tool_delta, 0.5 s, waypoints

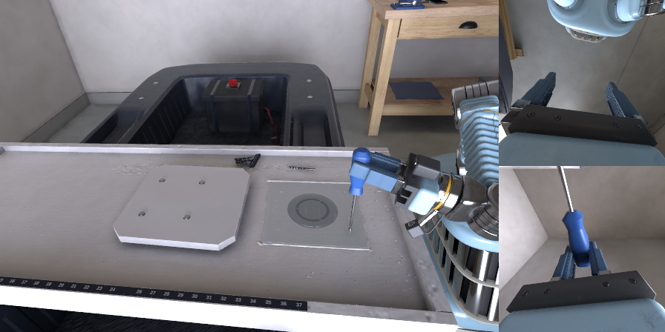R 173 339 457, -89 -20 41, -42 1 -91, 29. L 799 337 517, 0 100 0, 99 0 -13, 94. Camera 1298, -4 59 81, 100 7 0

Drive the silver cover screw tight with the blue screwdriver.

R505500498517501496471 L500500500500500500500
